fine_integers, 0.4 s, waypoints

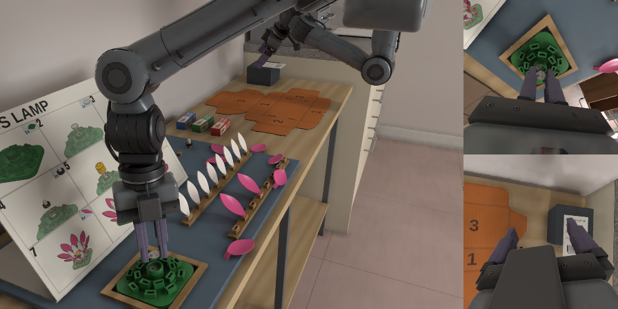R 494 -309 133, 60 -11 -79, 27 -90 33, 94. L 198 738 75, -9 7 -99, -67 -74 0, 19. Base. Camera -158 1121 512, 43 -78 -46, -88 -48 0
49380,-30871,13287,27107,5391,8810,9400,19834,73760,7516,-28932,11096,1703,1899,0,0,0

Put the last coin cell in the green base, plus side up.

49353,-30920,13257,27108,5390,8807,9400,19642,74111,6516,-29130,10690,1496,1604,-7,2,1
